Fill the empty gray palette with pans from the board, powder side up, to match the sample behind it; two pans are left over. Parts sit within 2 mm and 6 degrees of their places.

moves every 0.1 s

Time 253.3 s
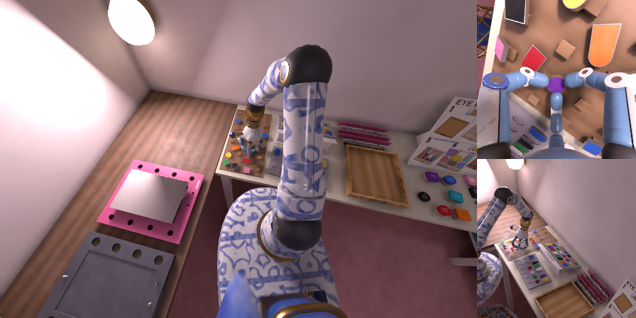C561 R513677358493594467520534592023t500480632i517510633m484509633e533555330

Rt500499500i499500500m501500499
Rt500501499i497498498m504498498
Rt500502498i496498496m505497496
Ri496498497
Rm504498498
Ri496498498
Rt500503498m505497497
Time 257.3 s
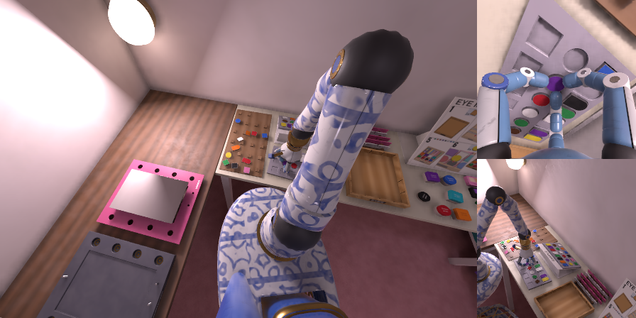C561 R554678344501600501521499598021t500480632i516509632m485508632e548540311

R500498500t500498500i501501500m499501500
R500497500t500497500i502501500m498501500
R500495500t500494500i506504500m493505500
R499491500t500496500
R496487500501494500500
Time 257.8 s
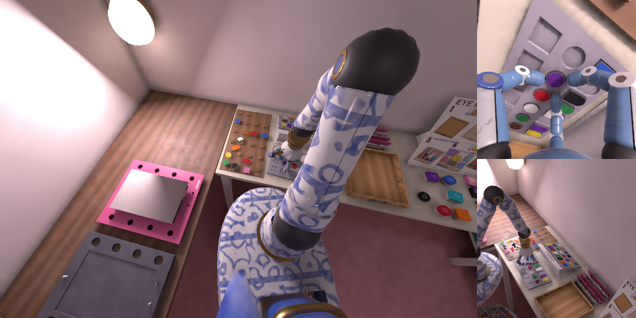C561 R553674344501600501520499598034t500474632i522512632m478512632e547539309

R490485501503488500500
R479488502504482500500
R468494504505478500500
R458498506505476499500
R452499506505476498500
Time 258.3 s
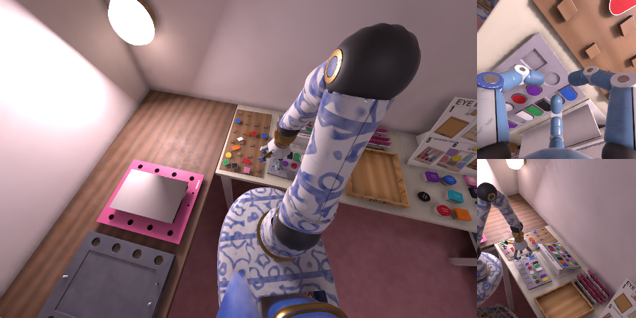C561 R537670347500600510482490598036t500474632i523513632m477513632e541535304

R449500507506476498500
R449500507506476498500
R449500507506476497500
R448500507506477497500
R448500507506477497500
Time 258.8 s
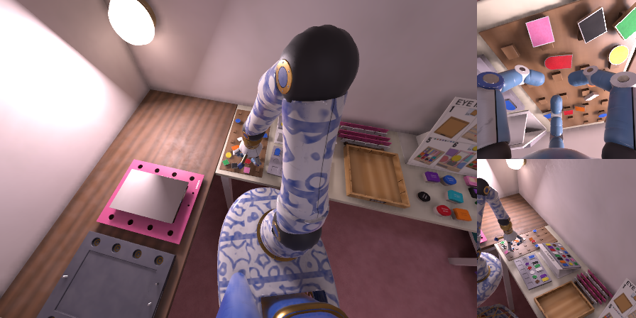C561 R509670351499598520441483579036t500474632i523513632m477513632e525536304

R450500507506476496500
R457501505506477495500
R464501505506478495500
R474500504506481495500
R483500502505485496500
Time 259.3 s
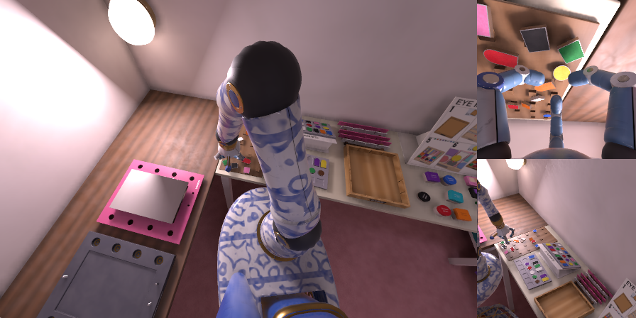C561 R489671353498595530413484547036t500474632i523513632m477513632e508539301

R492500501502492498500
hold
hold
hold
R499502500502510499500
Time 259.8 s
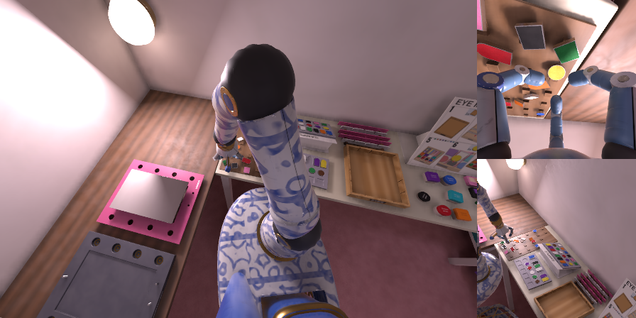C561 R488671354499595531412484545036t500474632i523513632m477513632e506539300

R497505501503518497500
R497508502502513497500
R501511504501505499500
R502512505500501500500
R501511503
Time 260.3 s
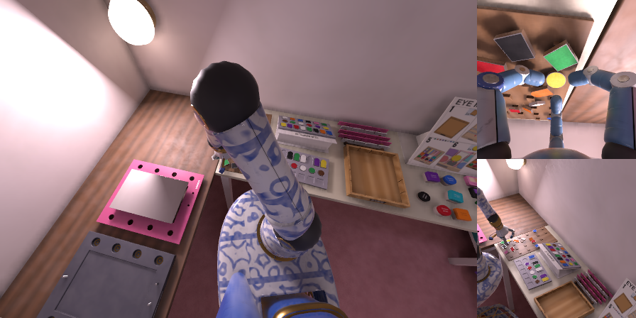C561 R488676355506594532420485558036t500474632i523513632m477513632e496544299

R501507502
R500502501
hold
hold
Rt500504500i498499500m502499500
Rt500506500i496498500m504498500
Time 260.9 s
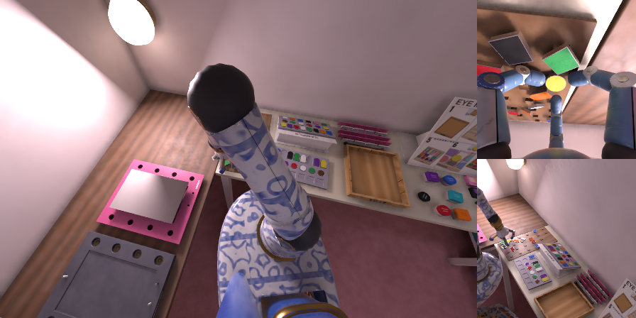C561 R488678356506594533420485558034t500476632i522512632m478513632e494545300

hold
Rt500503500i496498500m504498500
Rt500498500i499499500m504498500
Ri501500500m504498500
Rm504498500
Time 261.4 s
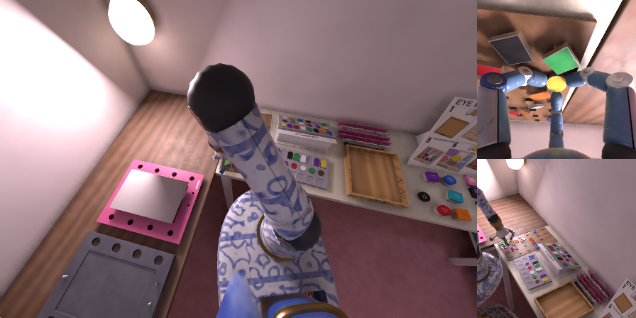C561 R488678356506594533420485558026t500477632i519511632m484509632e494545300

Rm504498500
Rm504497500
Rm504497500
Rt500501500m500499500
Rt500503499i497498499m502499498
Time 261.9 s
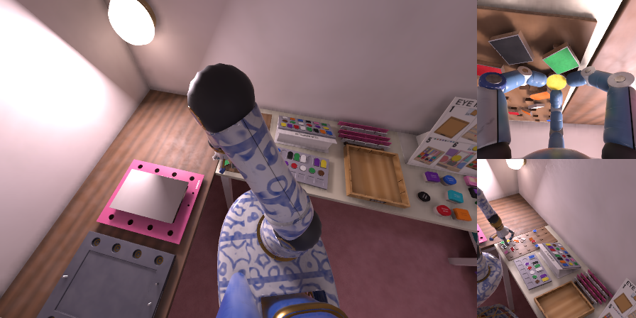C561 R488677356506594533420485558024t500477632i520511632m487507633e494545300

Rt500504499i495498498m503498497
Ri495497498m504498497
hold
Rt500503498
hold
R500499500i496497497
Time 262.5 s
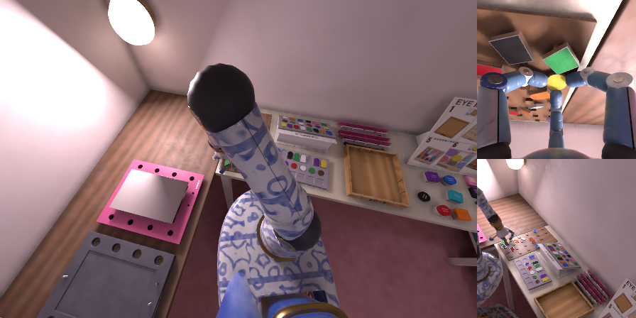C561 R488677356506594533420485558022t500478632i519511632m488506631e494545300

R500494498
R500489496500501500500
R503486497499503501500
R508486499497505503500
R518490500496508504500
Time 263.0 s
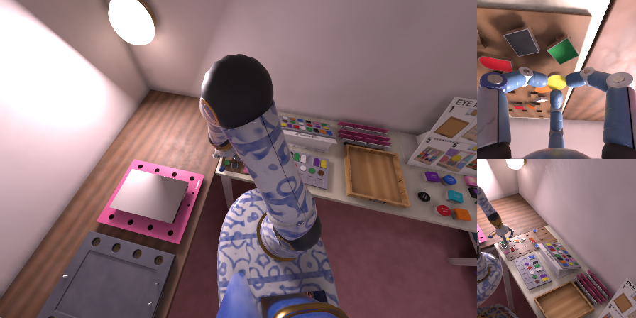C561 R490672355506595531423485561022t500478632i519511632m488506631e502541299

R528494500495510504500
R536497497494511504500
R542499495494511504500
R544500494494511504500
R544500494494511503500t500504498i495497497m503499499
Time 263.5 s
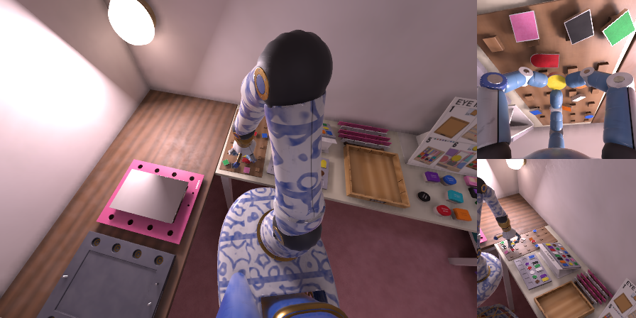C561 R509670353504598520438486577022t500478632i519511632m488506631e520537304

R544500495494511503500
R544500495494511503500
R544501494494511502500i496497498
R543504494494511502500t500503498
R539507495494511502500
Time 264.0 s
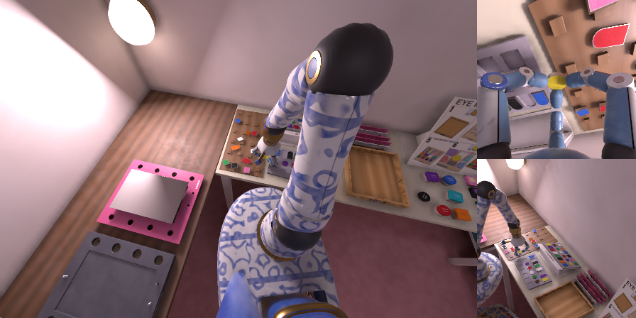C561 R533671349501600509456492589022t500479632i519511632m488507632e537536306

R533509497494511502500
R525508497495510501500
R516506498496507500500
R508503499498504500500
hold
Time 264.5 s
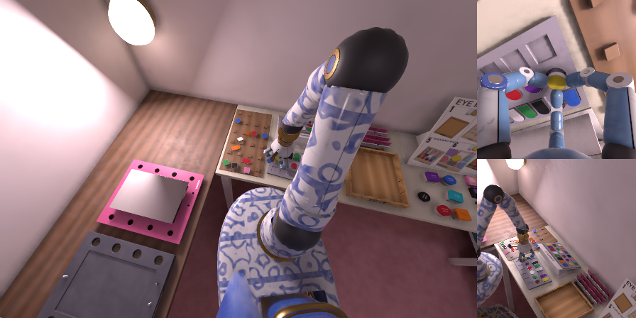C561 R545675348500600501470499595022t500479632i519511632m488507632e545539310

hold
hold
R500503500
R500506500
R500506500
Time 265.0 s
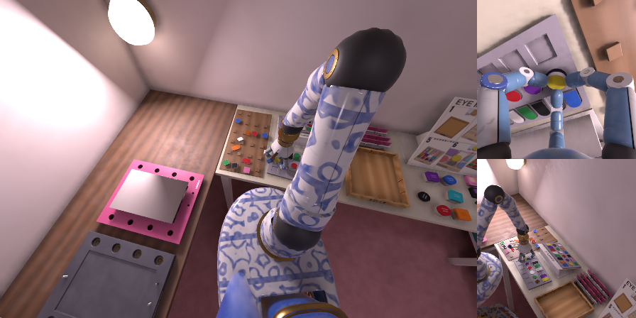C561 R545676348500600501470499595022t500479632i519511632m488507632e545540312

R500505500
R500503500
R500501500
hold
hold
Rt500501499i498498499m501499499
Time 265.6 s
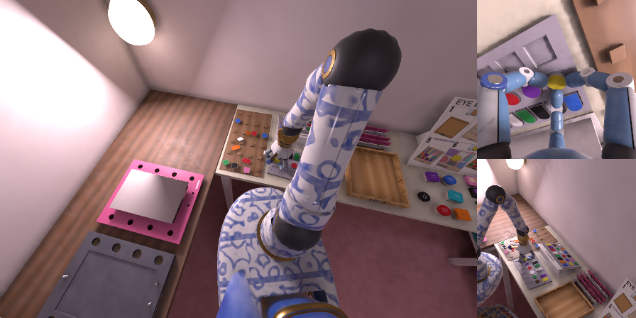C561 R545678348500600501470499595022t500479632i519511632m488507632e545541313

R500499500t500500501i499500500m500499500
Rt500499500i501501500m499501500
Rt500498500i502501500m498501500
Rt500497500i503501500m498502500
Ri503501500m493504500
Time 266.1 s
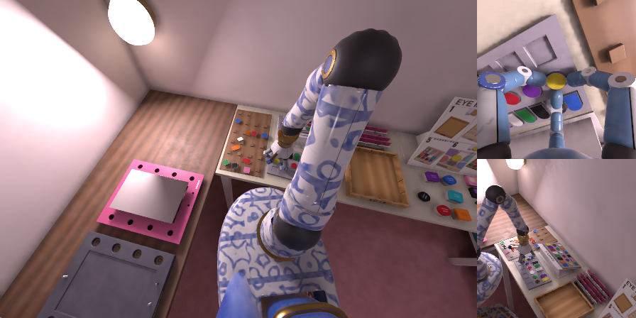C561 R545677348500600501470499595027t500476632i521512632m486508632e545541313

Ri501501500m492504500
hold
R500498500t500498500i501501500m495503500
R500496500
R500493500e503497494
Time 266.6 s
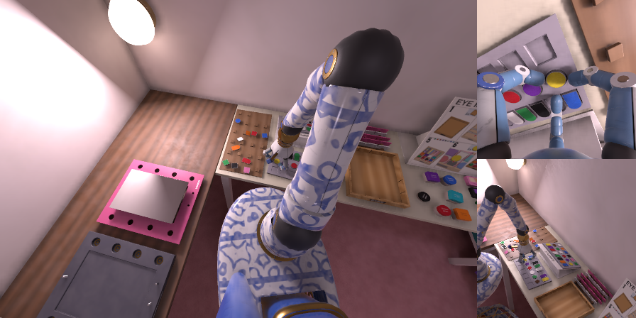C561 R545676348500600501470499595036t500474632i522513632m478513632e545540312

R499491500499501499500e502496493
R496488503496508498500e493497496
R490487508493516496500
R480491515490523494500
R471496521488528492500
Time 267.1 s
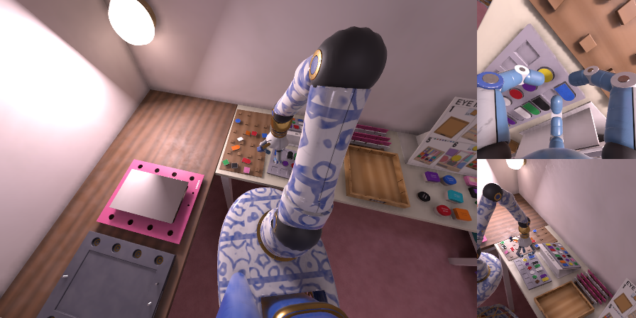C561 R539671352506599489497512599037t500474632i523513632m477513632e539540313

R465499526489526491500
R461500527492520492500
R460500528496511495500
R460500528
R461501527
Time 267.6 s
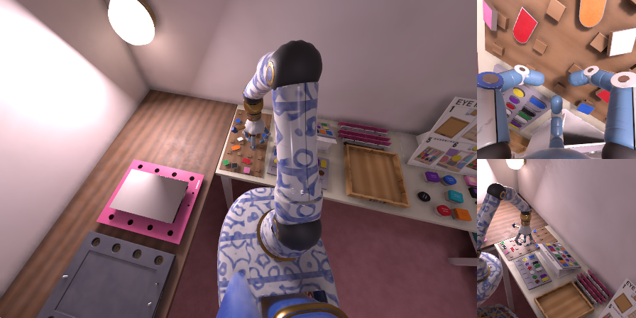C561 R518671367511596476523521595037t500474632i523513632m477513632e525551326

R461501526
R466501524
R472501520
R479501515
R485501510
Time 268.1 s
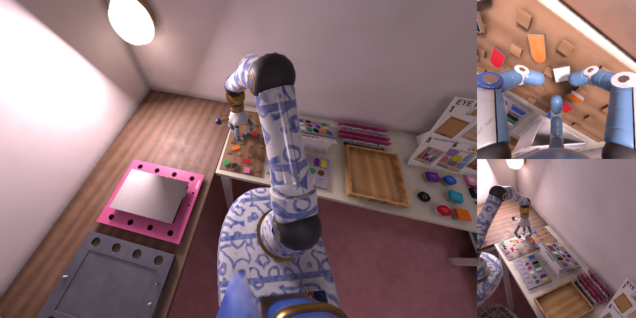C561 R502671378511597476523521595037t500474632i523513632m477513632e517560332

R493500505
hold
hold
hold
R501507498
R502514497501500500500
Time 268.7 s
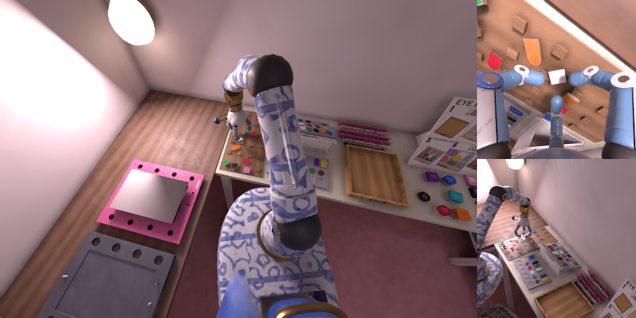C561 R501672378511597477523521595037t500474632i523513632m477513632e516561333

R502515497
R502511497
R501506498
R501502499
hold
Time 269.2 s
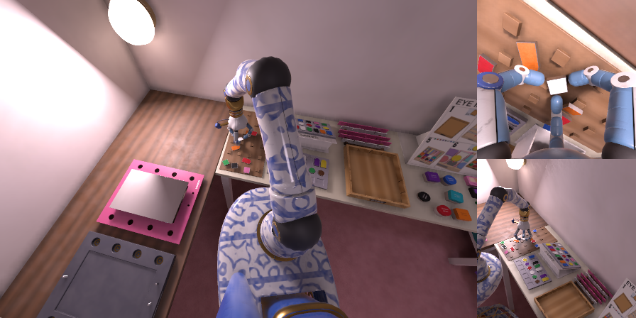C561 R502678377511597477523520595037t500474632i523513632m477513632e516563334

hold
Rt500504500i498499500m502499500
Rt500506500i496498500m504497500
hold
Rt500503500i496498500m504498500
Rt500502500i496497500m504498500
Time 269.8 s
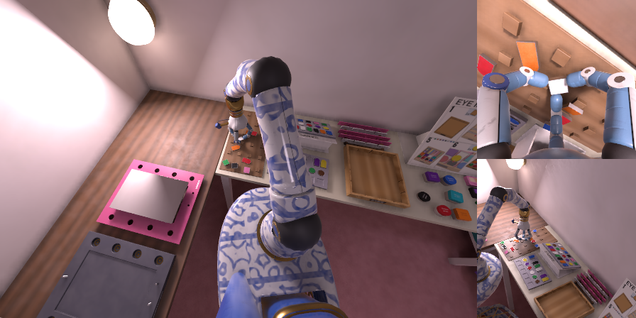C561 R502677377511597477523520595028t500479632i519512633m481511633e516562334

Rt500498500i499499500m501500500
Rt500500499i497498498m503498498
Rt500503498i494496496m506497496
Rt500504498i493496496m507496496
Rt500503498i495497496m505497497
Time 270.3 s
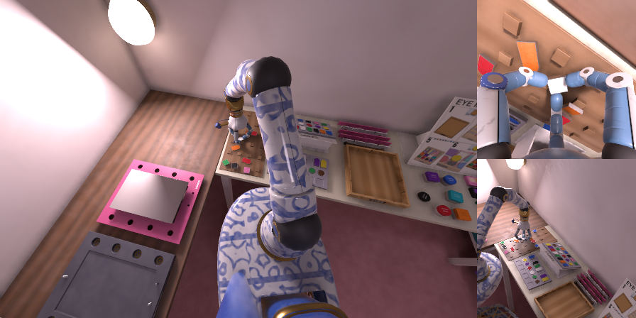C561 R502677377511597477523520595026t500478632i519511633m482510632e516562334

Ri496497497m503498498
hold
Rt500503499
R500499500
R499494501
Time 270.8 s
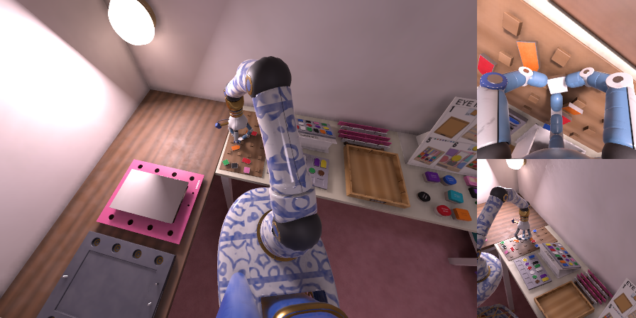C561 R502677377511597477523520595026t500478632i518511632m483510632e516562334

R499488502
R502486499500498501500
R508488495501495502500
R516491489502493503500
R523494482502491503500
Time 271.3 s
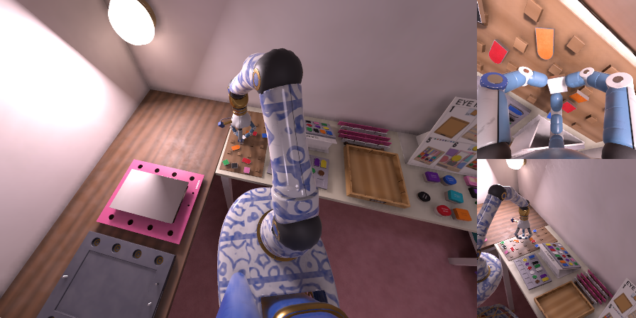C561 R506671374509598480514518597026t500478632i518511632m483510632e520556330

R531497476501490503500
R538499472501490503500
R543500468502491503500t500504497i496496497m503497498
R545499465502491503500t500505497i495495497m504497498
R545499463502490502500
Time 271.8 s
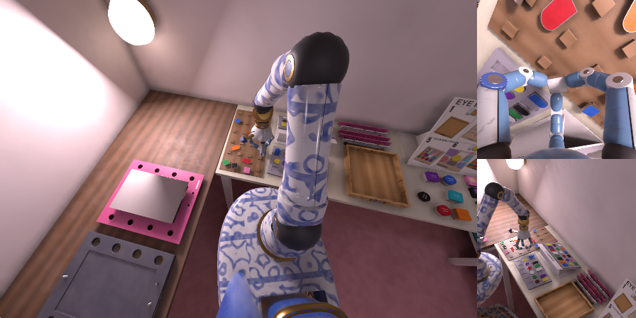C561 R528671357506599486495514599026t500478632i518511632m483510632e532545319

R545500464502490502500
R545500464501490502500
R545500465501490502500
R546500466502491502500
R547499467502491502500
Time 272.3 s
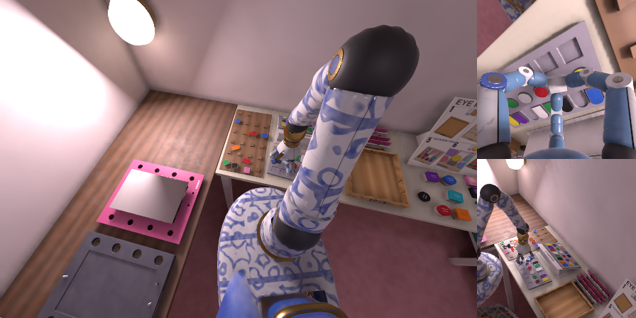C561 R553671338504600492476509597026t500478632i518511632m483510632e544537307

R549499468502490502500
R549500471502490502500
R549501474502490501500
R547503478502490501500
R540506483502490501500
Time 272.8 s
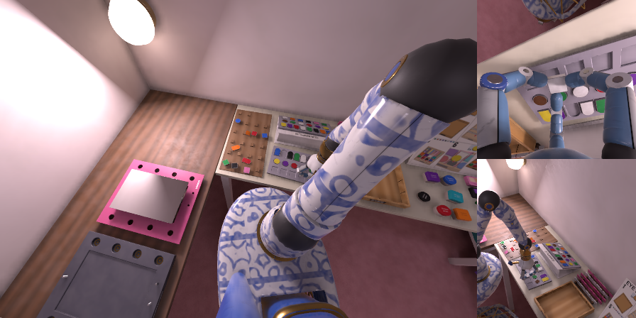C561 R579672324501600497458503591026t500478632i518511632m483510632e559535296

R534508487503490501500
R524506492502492501500
R516504496502494500500
R508503498i497495497m502497499
Rt500504497i498496498m501498499
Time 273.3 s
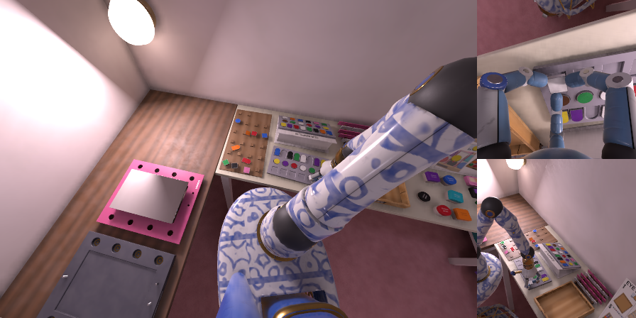C561 R588675321500600501448499585026t500478632i519511632m483510632e568538293

hold
hold
R500503501500501500500
R500506502500503500500
R500506502
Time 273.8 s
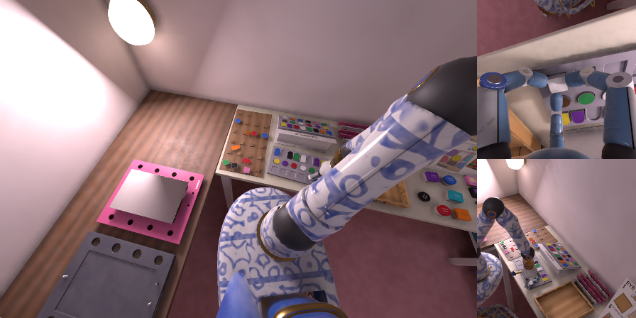C561 R588676322500600501450499587026t500478631i519511632m483510632e569539294

R500504501
R500502500i497495497
hold
Rt500505497
R500500500m502498499
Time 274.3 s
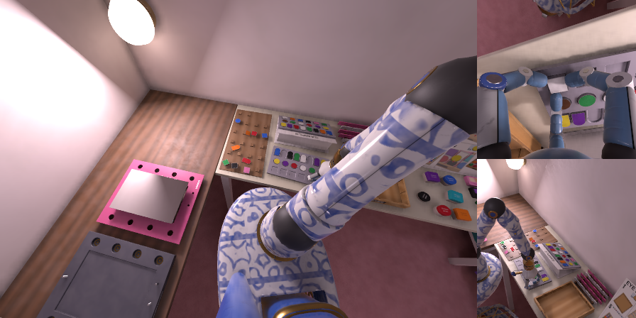C561 R588677322500600501450499587027t500478632i519510632m482510632e570540295

Rt500504498i497497498
Rt500501500i499499500m501499500
R500499500t500499500i501500500m499500500
Rt500498500i501501500m499501500
Rt500497500i502502500m498501500
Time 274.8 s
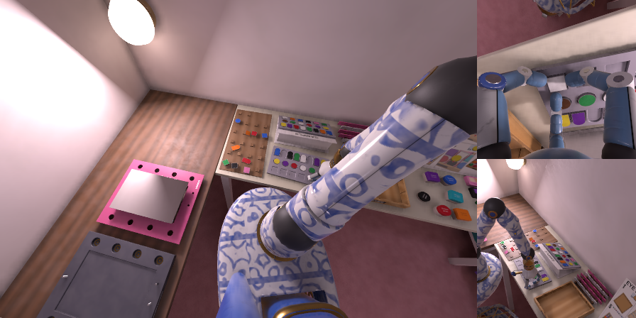C561 R589677322500600501450499587029t500476632i520510632m482510632e570539295

Ri502502500m497502500
Rm497502500
R500499500t500499500i502502500m497502500
R500498500t500494501i506504501m494504501
R500496500
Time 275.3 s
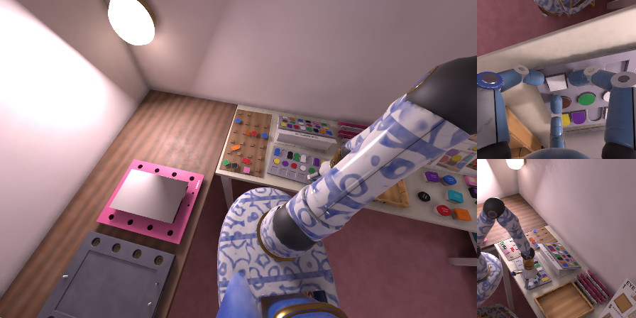C561 R589676322500600501450499587040t500471632i524514633m476514633e569539295

R500493500
R499491500m498501500
R494489502
R487489505
R477492509
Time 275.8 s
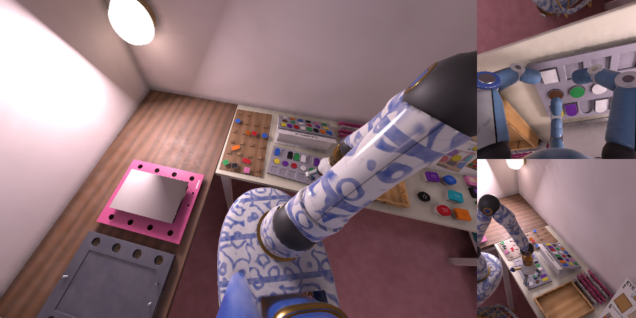C561 R585671323500600501450499587046t500469633i527516633m473515633e565536292

R469496514
R460499518
R454500520500500500500
R452500522
R451500524
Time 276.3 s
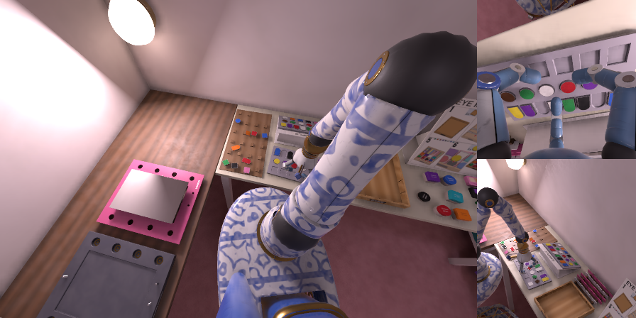C561 R561671334501600501450500587046t500469633i527516633m473515633e553535298

R453500525
R454500527
R456500530
R457500532
R459500534
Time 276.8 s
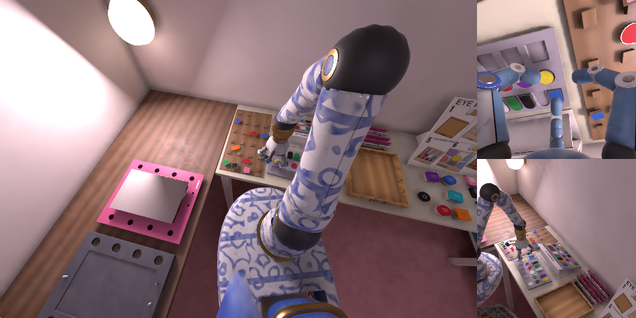C561 R537671350501600500450500587046t500469633i527516633m473515633e542537307

R461500536
R465500539e490513522
R468500542
R473500545501502504500
R476500545502504509500
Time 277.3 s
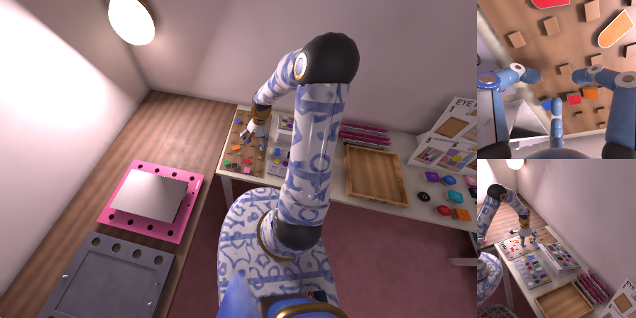C561 R519671372497600500452498588046t500469633i527516633m473515633e536545320

R483501540503505513500
R489501534503506516500
R494501525502506515500
R497500517502505512500
R499500509
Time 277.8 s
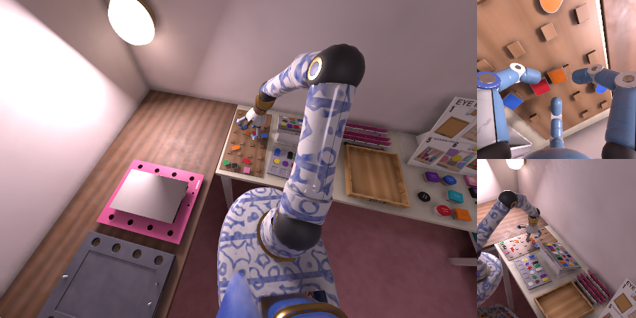C561 R513671387475597504463486592046t500469633i527516633m473515633e546553328

hold
R501500500500500501500
hold
hold
R498507500501500500500
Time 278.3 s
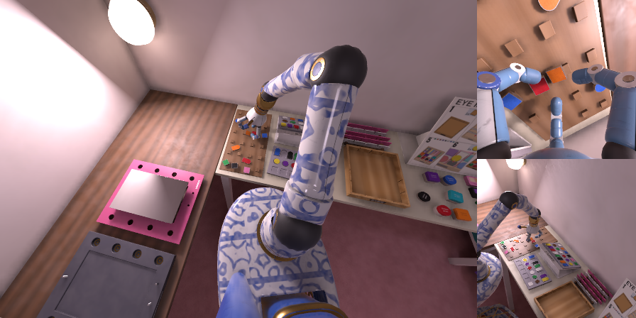C561 R513671387473596505463485592046t500469633i527516633m473515633e548554328

R496514501501501501500
R496515501
R497511501
R498506500
hold
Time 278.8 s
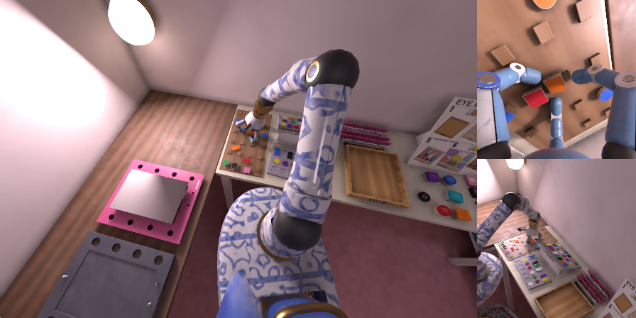C561 R511677387473596505464485592046t500469633i527516633m473515633e548558332

hold
hold
Rt500504500i495497500m505498500
hold
Ri495497500m505497500
Rt500506500i495497500m504497500
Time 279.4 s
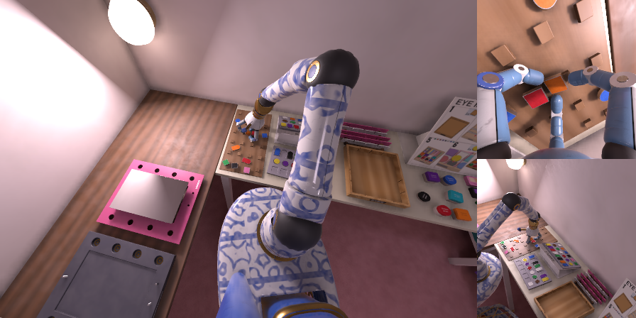C561 R511677387473596505464485592036t500473633i522513633m478513633e548558332

Ri495497500m504497500
Rt500504500i495497500m505497500
Rt500503500i495497500m505497500
Rt500498500i495497500m501500500
Rt500500499i498499498m503498498
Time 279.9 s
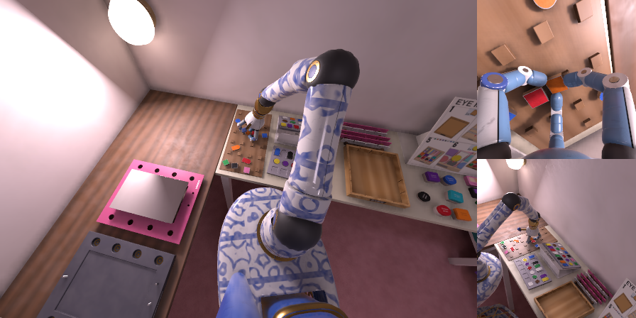C561 R511677387473596506464484592026t500476633i516509634m482511634e548558332

Rt500503498i496498496m505497496
Rt500504498i495498496m506496496
Ri496498498
hold
hold
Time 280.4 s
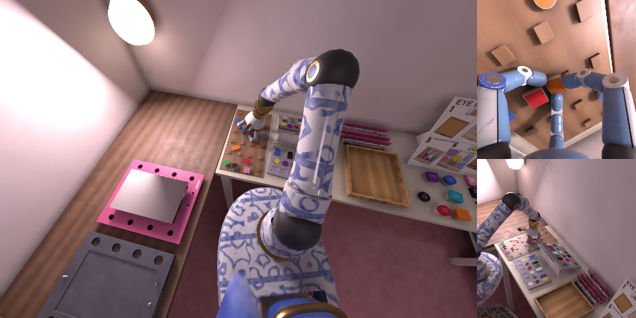C561 R511677387473596505464485592025t500476633i515509632m482511633e548558332

R502494499
R503488498500500499500t500504497
R502486496499501496500
R501486492498503492500t500505497m506495496
R501490482497505487500
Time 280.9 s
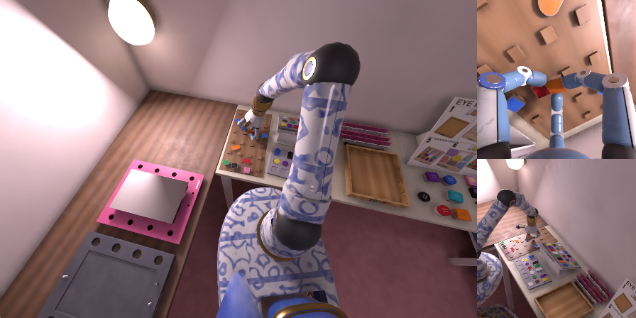C561 R513672384481598504466489593025t500476632i515509632m482511633e544553328

R504494472496506485500i496498498m507495495
R511497464497505486500t500506497i496497498m507494495
R520499459498504489500
R530499455498502493500
R537500454
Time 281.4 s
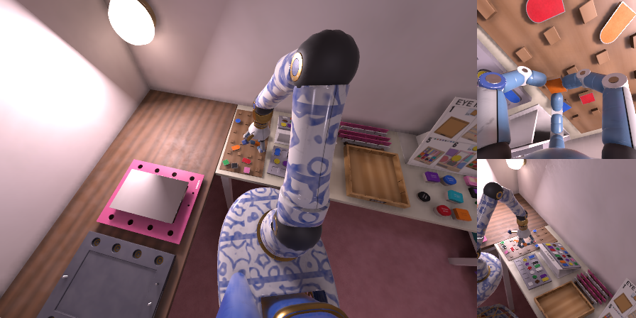C561 R524670363500600501471499596025t500476633i515509632m483511633e534543317

R543500457
R547500462
R550500465
R551500468
R553500469
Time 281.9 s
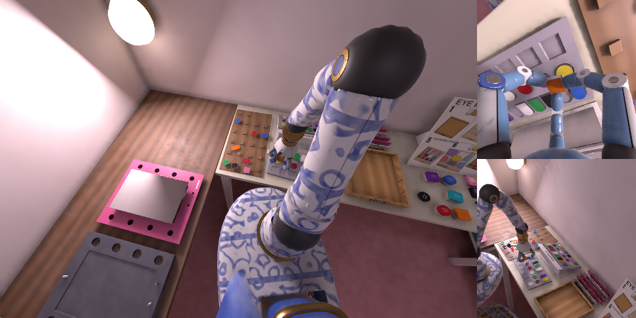C561 R550670344500600501471499596025t500476633i515509632m483511633e545536305

R552500470
R548501471
R545502472t500506496i497498499m506493495
R537505475
R529508478
